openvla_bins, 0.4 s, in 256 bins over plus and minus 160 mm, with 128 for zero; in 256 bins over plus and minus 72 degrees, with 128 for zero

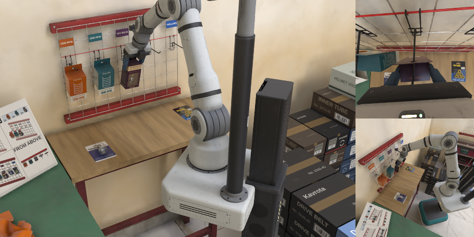R -204 -237 1906, -31 66 69, 79 -22 57, 70. Camera 1018, -1 -87 -48

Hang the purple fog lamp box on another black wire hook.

122 126 137 132 127 130 140
